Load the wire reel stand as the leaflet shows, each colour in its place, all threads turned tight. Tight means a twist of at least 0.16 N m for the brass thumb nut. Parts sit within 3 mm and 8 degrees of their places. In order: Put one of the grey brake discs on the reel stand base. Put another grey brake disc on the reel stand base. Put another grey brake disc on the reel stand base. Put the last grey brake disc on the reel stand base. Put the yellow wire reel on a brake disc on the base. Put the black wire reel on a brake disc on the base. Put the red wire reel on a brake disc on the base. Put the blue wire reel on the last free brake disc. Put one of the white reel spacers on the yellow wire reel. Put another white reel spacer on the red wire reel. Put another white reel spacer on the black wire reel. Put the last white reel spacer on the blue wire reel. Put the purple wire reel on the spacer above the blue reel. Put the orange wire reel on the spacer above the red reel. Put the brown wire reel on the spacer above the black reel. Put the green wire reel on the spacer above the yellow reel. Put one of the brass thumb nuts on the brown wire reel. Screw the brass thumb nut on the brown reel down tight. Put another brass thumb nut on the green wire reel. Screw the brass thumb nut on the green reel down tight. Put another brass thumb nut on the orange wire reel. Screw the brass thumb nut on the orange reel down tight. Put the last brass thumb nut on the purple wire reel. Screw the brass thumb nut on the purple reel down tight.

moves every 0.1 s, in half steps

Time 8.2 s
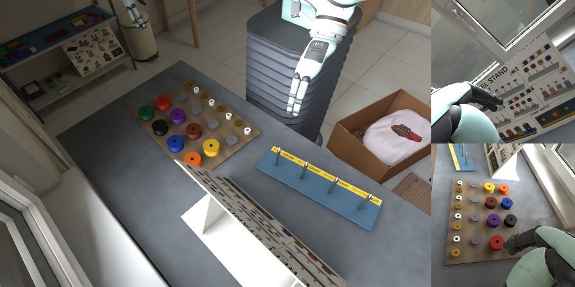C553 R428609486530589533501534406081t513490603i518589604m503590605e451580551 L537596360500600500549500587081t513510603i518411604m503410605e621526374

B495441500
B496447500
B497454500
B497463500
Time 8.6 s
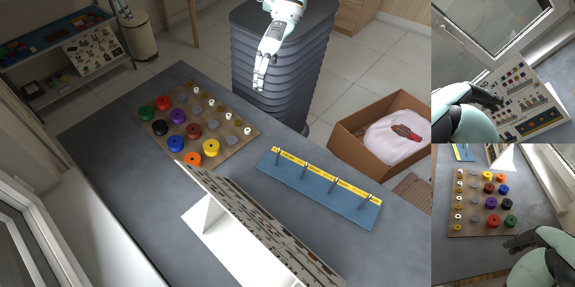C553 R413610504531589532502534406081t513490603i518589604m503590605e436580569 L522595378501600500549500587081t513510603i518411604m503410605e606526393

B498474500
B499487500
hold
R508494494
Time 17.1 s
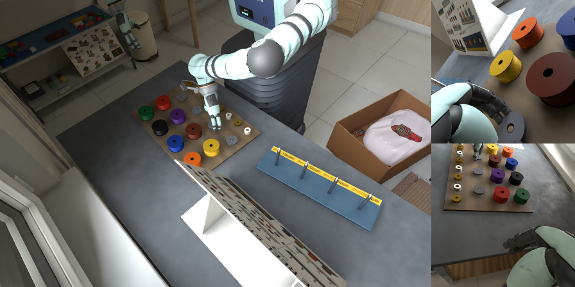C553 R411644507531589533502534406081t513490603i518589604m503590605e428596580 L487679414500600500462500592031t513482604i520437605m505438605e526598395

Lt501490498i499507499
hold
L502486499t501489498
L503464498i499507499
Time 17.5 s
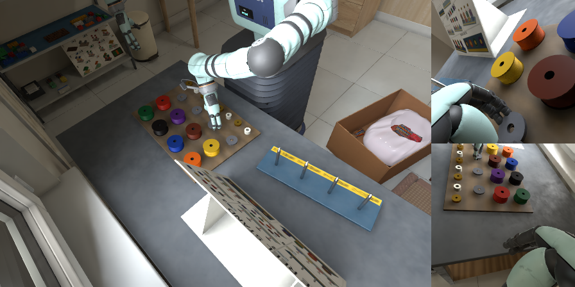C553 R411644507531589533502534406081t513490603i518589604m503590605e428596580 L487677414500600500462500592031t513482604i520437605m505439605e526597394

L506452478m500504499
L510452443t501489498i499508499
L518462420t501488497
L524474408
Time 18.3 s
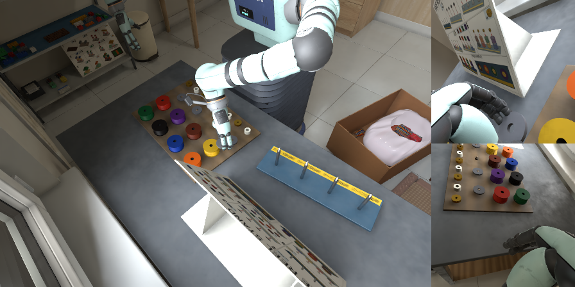C553 R411644507531589533502534406081t513490603i518589604m503590605e428596580 L496665379500600501462499592031t513482604i521438605m505439605e549586383

L555484417
L560484420
L567484426
L572482432
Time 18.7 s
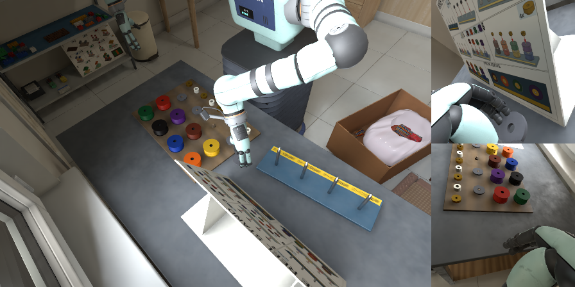C553 R411644507531589533502534406081t513490603i518589604m503590605e428596580 L510661362500600501462499592031t513482604i521438605m505439605e565583381

L576482438
L583482444
L587482450
L591482458
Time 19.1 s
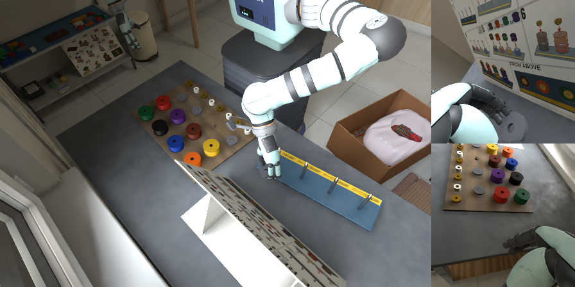C553 R411644507531589533502534406081t513490603i518589604m503590605e428596580 L528658349500600501462499592031t513482604i521438605m505439605e583581381

L592482466
L594482472
L596482478
L599482486
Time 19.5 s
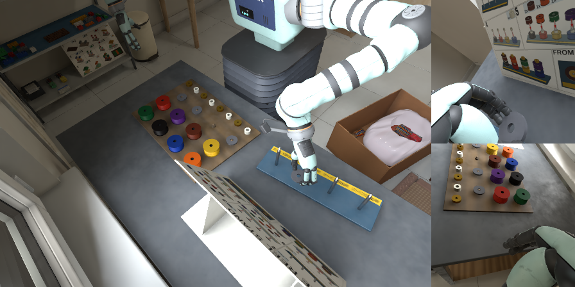C553 R411644507531589533502534406081t513490603i518589604m503590605e428597580 L549655343500600501462499592031t513482604i521438605m505439605e602580387

L598482492
L599482496
L587490500
L567504503
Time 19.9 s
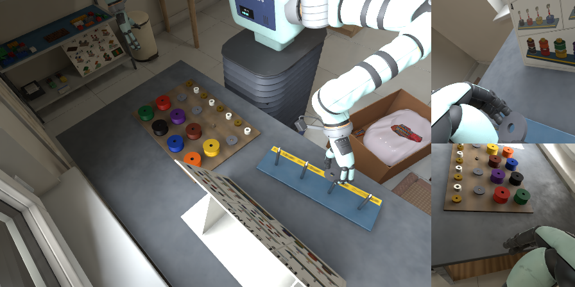C553 R411644507531589533502534406081t513490603i518589604m503590605e428597580 L569652342500600500462499592031t513482604i521438605m505439605e619579398

L541512502
L518514501
L506510501
L501502502
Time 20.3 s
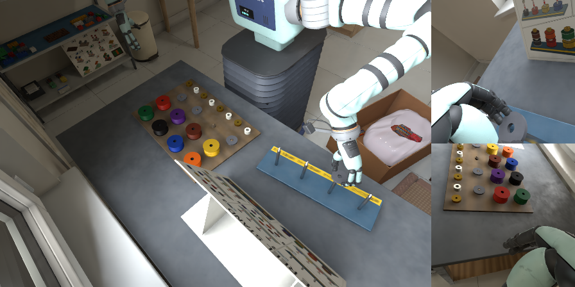C553 R411644506531589533502534406081t513490603i518589604m503590605e428597579 L573656342500600500462499592031t513482604i521438605m505439605e622580400

hold
hold
hold
hold
hold
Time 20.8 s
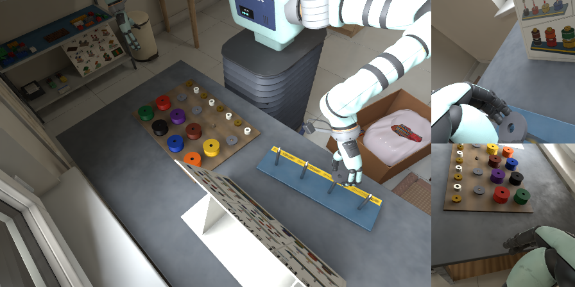C553 R411644507531589533502534406081t513490603i518589604m503590605e428597579 L573655342500600500462500592031t513482604i521438605m505439605e622580400

L498498501
hold
hold
hold
L502500503
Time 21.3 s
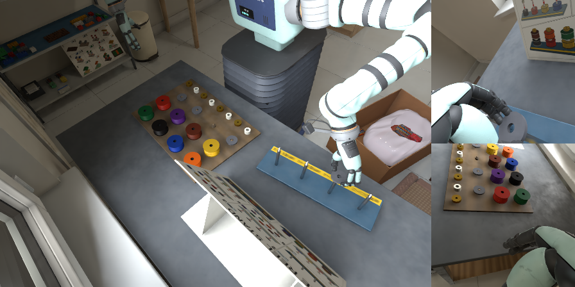C553 R411644507531589533502534406081t513490603i518589604m503590605e428597579 L572656342500600500462500592031t513482604i521438605m505439605e621580400

L504504505
L504512505
L501516504
L500516503
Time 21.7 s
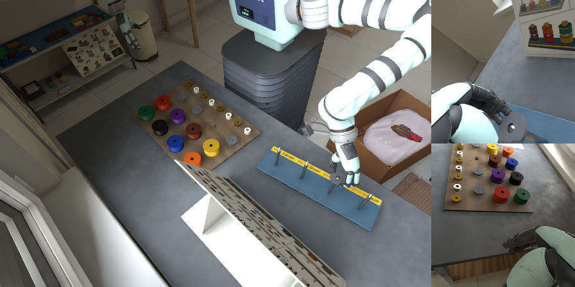C553 R411644507531589533502534406081t513490603i518589604m503590605e428597579 L573659343500600500461500592031t513482604i521438605m505439605e621580399

L501512502
hold
hold
L501498502
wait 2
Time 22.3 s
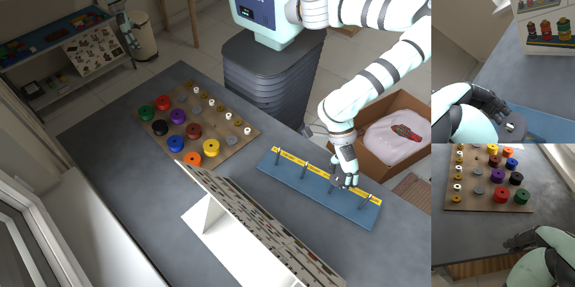C553 R411644507531589533502534406081t513490603i518589604m503590605e428597579 L573661343500600500462500592031t513482604i521438605m505439605e620580399

L501508502
L501522502
L501536502
L501546502
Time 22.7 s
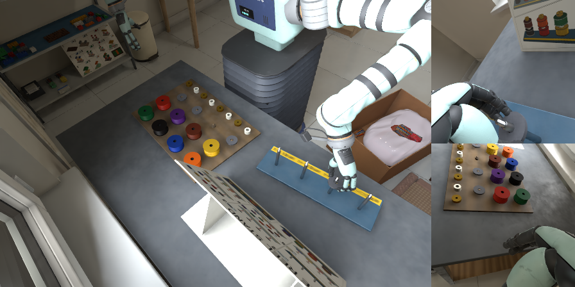C553 R411644507531589533502534406081t513490603i518589604m503590605e428597579 L573666343500600501462500592031t513482604i521438605m505439605e618581396

L501544502
L501536502
L501522502
L501510502t501490498i498507499m500503499
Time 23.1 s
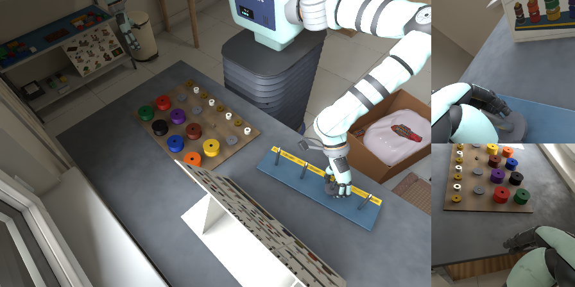C553 R411644506531589533502534406081t513490603i518589604m503590605e428597579 L573674343500600501461499592031t513482604i521438605m505439605e614583393

L501504502t500497500i499502500m500501500
Lt500501500i500499500m500499500
Lt500501500i501499500m500499500
Lt500501500i501498500m500498500
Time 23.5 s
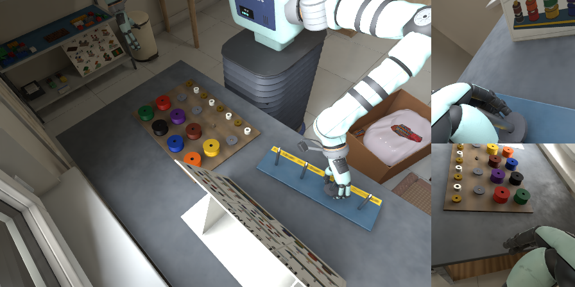C553 R411644507531589533502534406081t513490603i518589604m503590605e428597579 L573675343500600501462499592034t513484604i521436606m505437605e614583393

Lt500502500i500498500m500497500
Lt500506500i500495500m500494500
Lt500508500i499494500m500494500
Lm500495500
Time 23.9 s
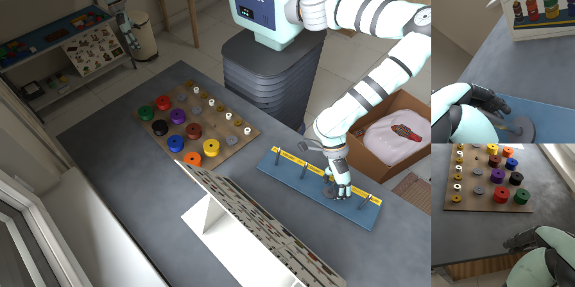C553 R411644507531589533502534406081t513490603i518589604m503590605e428597579 L573675343500600500462500592044t513488604i521432606m505432605e614583393

hold
hold
hold
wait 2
L501474502
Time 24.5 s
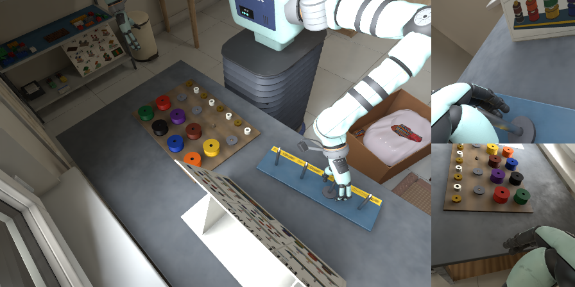C553 R411644507531589533502534406081t513490603i518589604m503590605e428597579 L573675343500600501462499592050t513492604i520429606m505429605e614583393

L501446502
R502496503 L501418502
L497402502
L475412506
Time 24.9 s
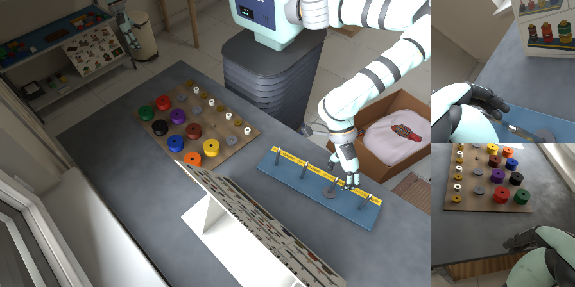C553 R411644507531589533502534406081t513490603i518589604m503590605e428596580 L572657343500600500461500592050t513492604i520429606m505429605e621580399

L448434507
L421468511
L405500516e430498450
L397512522
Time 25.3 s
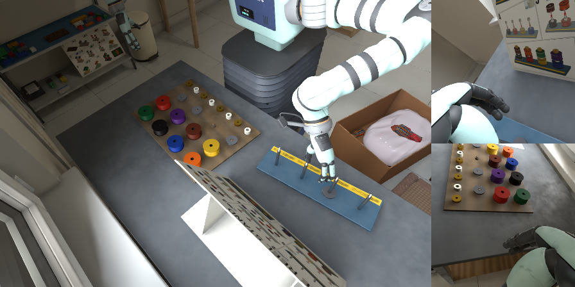C553 R411644507531589533502534406081t513490603i518589604m503590605e428597579 L553652346500600500462500592050t513492604i520429606m505429605e612579393

L397510529
L402510536
L403508540
L405510546
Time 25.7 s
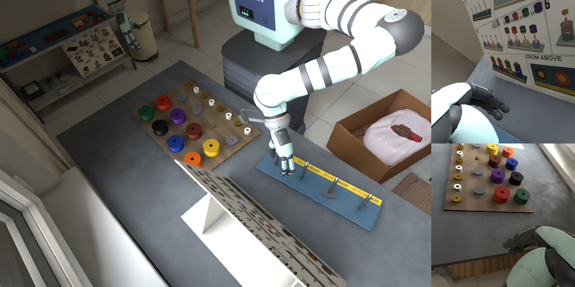C553 R411644507531589533502534406081t513490603i518589604m503590605e428596580 L531655354500600500461500592050t513492604i520429606m505429605e592579384

L405510550
L411510554
L411508558
L415508563
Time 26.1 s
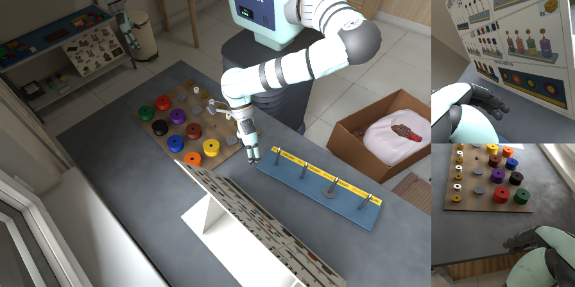C553 R411644507531589533502534406081t513490603i518589604m503590605e428596580 L510658367500600500461500592050t513492604i520429606m505429605e571581381

L421508568
L425508573
L427508576
L432508580
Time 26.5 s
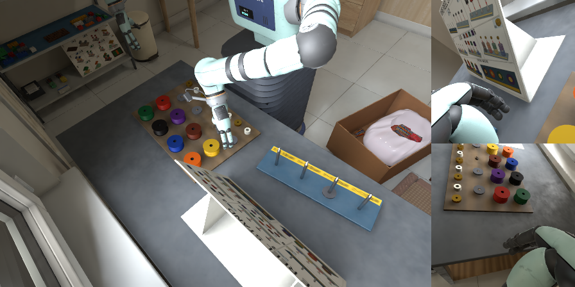C553 R411644507531589533502534406081t513490603i518589604m503590605e428596580 L493660383500600500461500592050t513492604i520429606m505429605e550584383

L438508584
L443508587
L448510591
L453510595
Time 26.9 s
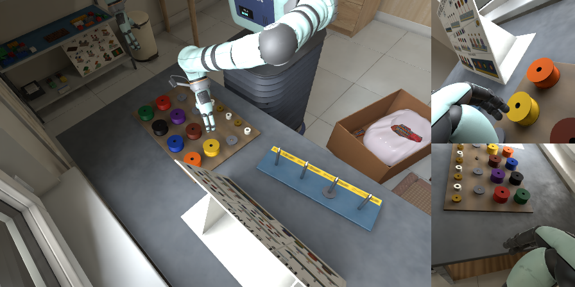C553 R411644507531589533502534406081t513490603i518589604m503590605e428596580 L480663403500600500461500592050t513492604i520429606m505429605e531586392

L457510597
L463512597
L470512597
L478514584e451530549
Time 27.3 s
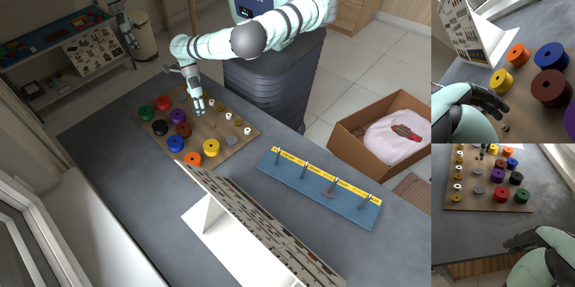C553 R411644507531589533502534406081t513490603i518589604m503590605e428596580 L472666425500600500462500592050t513492604i520429606m505429605e516590404

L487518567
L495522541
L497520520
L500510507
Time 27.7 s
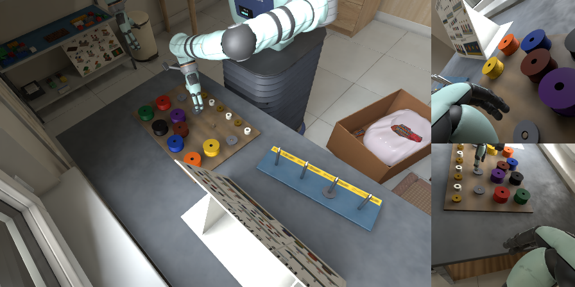C553 R411644507531589533502534406081t513490603i518589604m503590605e428596580 L470671433500600500462500592050t513492604i520429606m505429605e511596411

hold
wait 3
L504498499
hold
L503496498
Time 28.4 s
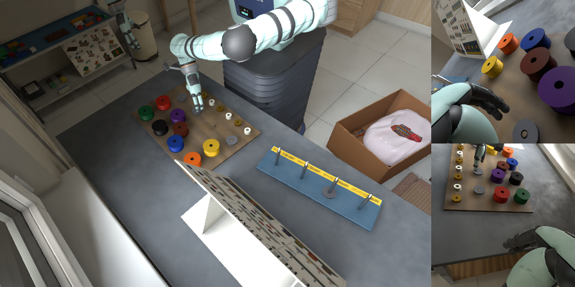C553 R411644507531589533502534406081t513490603i518589604m503590605e428596580 L471671433500600500462500592050t513492604i520429606m505429605e511596410

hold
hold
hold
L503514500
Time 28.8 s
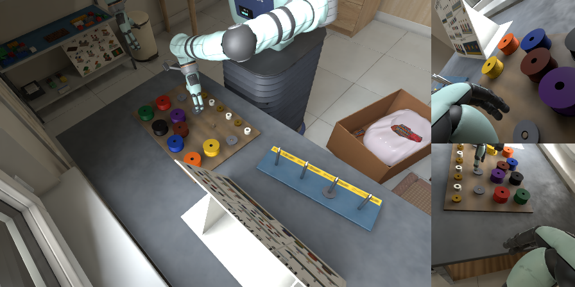C553 R411644507531589533502534406081t513490603i518589604m503590605e428596580 L471672433500600500462500592050t513492604i520429606m505429605e511596410

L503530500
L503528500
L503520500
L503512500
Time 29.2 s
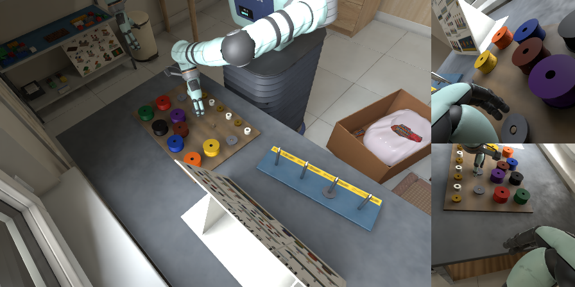C553 R411644507531589533502534406081t513490603i518589604m503590605e428596580 L471678433500600500462500592050t513492604i520429606m505429605e510600411

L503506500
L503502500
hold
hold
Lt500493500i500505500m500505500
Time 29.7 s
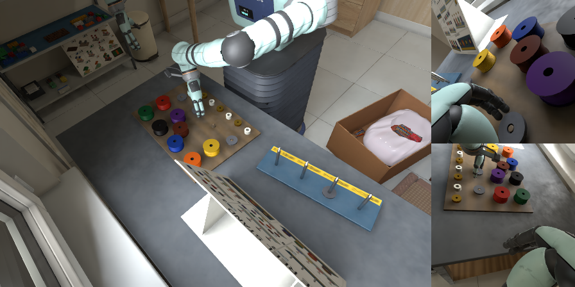C553 R411644507531589533502534406081t513490603i518589604m503590605e428596580 L471679433500600500462500592050t513492604i520429606m505430605e510601411

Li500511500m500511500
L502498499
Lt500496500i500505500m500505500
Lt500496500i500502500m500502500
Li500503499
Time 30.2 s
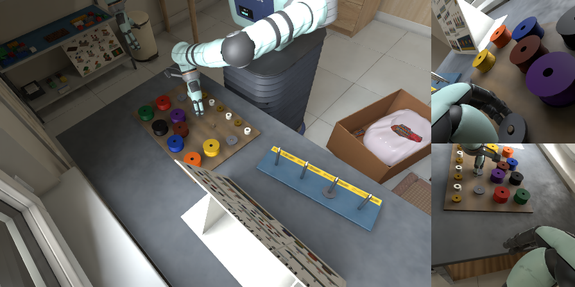C553 R411644507531589533502534406081t513490603i518589604m503590605e428596580 L471679433500600500462500592034t513486605i520439606m505439605e510601411

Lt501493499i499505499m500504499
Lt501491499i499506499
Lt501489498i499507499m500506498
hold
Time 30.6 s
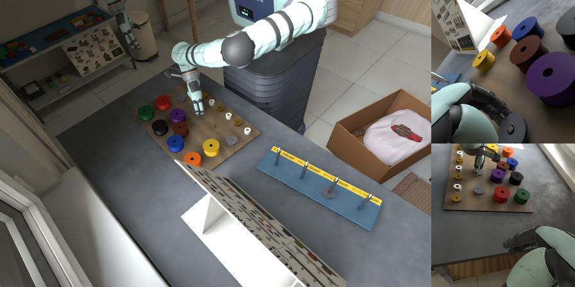C553 R411644507531589533502534406081t513490603i518589604m503590605e428596580 L471679433500600500462500592032t513485605i520440605m505440605e510601411

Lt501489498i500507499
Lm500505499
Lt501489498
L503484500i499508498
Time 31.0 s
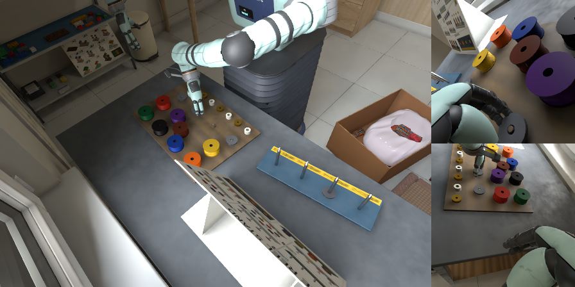C553 R411644507531589533502534406081t513490603i518589604m503590605e428596580 L471679433500600500462500592031t513484604i521440606m505441605e510601411

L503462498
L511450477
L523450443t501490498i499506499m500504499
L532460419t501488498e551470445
